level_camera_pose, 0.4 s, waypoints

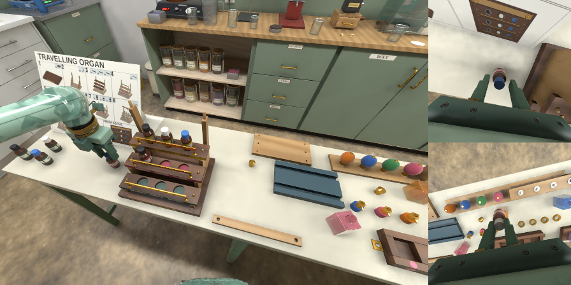R 632 325 253, -1 100 0, 97 0 -23, 19. L -351 456 330, 0 100 0, 97 0 -23, 42. Base. Head 0 50. Camera 519, 0 77 64, 100 0 0
R658581313499600500597500477019 L412614333500600500597500477042 B500500500 E500500

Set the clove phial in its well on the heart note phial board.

R658581313499600500597500477000 L412614333500600500597500477000
